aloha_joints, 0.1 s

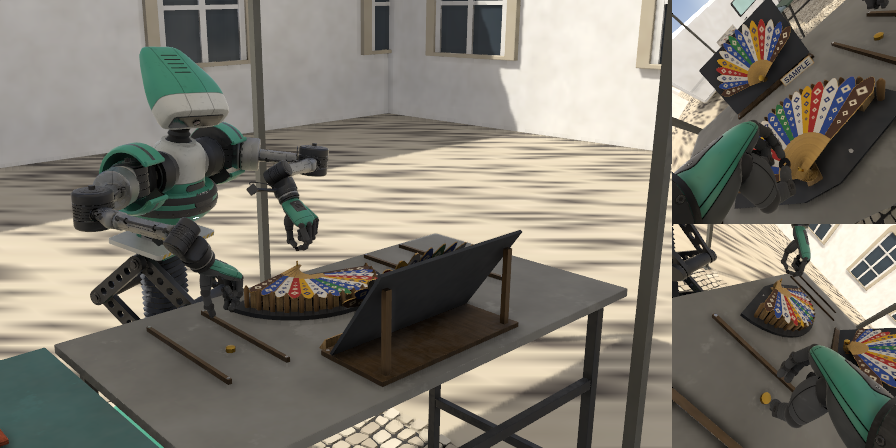R joints 101 72 -92 61 128 -87 -87, 505 -476 102, 0 0 -100, 25 97 0, 33, tips 15 23 124, 23 71 125, 6 71 125, -10 40 66, -21 39 60. L joints 93 27 -83 113 53 -78 63, 476 -50 105, 0 1 -100, -91 41 0, 4, tips 18 -32 107, 18 -60 108, 7 -44 69, -10 -41 61, -21 -40 55. Torso joints 205. Base. Camera 1425 -1798 757, -41 87 -28, 90 43 -1
[1.624, 0.474, -1.452, 1.973, 0.928, -1.364, 1.096, 0.05, 0.018, -0.032, 0.107, 0.018, -0.060, 0.108, 0.007, -0.044, 0.069, -0.010, -0.041, 0.061, -0.021, -0.040, 0.055, 1.768, 1.258, -1.613, 1.068, 2.229, -1.522, -1.525, 0.34, 0.015, 0.023, 0.124, 0.023, 0.071, 0.125, 0.006, 0.071, 0.125, -0.010, 0.040, 0.066, -0.021, 0.039, 0.060, 0.205, 0.000, 0.000, 0.000]

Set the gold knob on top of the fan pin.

[1.596, 0.485, -1.473, 1.984, 0.890, -1.346, 1.108, 0.02, 0.018, -0.034, 0.105, 0.018, -0.057, 0.106, 0.007, -0.044, 0.069, -0.010, -0.041, 0.060, -0.021, -0.040, 0.055, 1.687, 1.258, -1.616, 1.076, 2.250, -1.452, -1.570, 0.34, 0.015, 0.023, 0.124, 0.023, 0.070, 0.125, 0.006, 0.070, 0.125, -0.010, 0.041, 0.066, -0.021, 0.039, 0.060, 0.205, 0.000, 0.000, 0.000]
